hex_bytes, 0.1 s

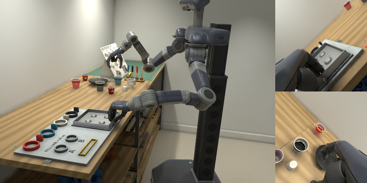R -147 368 1812, 0 100 0, -100 0 7, 61, tips 15 9 124, 24 85 126, 7 85 125, -10 40 66, -21 39 60. L -94 503 1178, -37 92 17, 78 40 -47, 0, tips 15 -40 123, 20 -54 125, 4 -50 125, -12 -47 121, -28 -49 109. Base. Camera 538, 1 29 96, 100 -4 0

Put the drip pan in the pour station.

82781383C8057FD8555D6800800800800800800800800800800800800800800800800800800800800800FFF80584B82C8067B98208017E58067FB7EE806800800800800800800
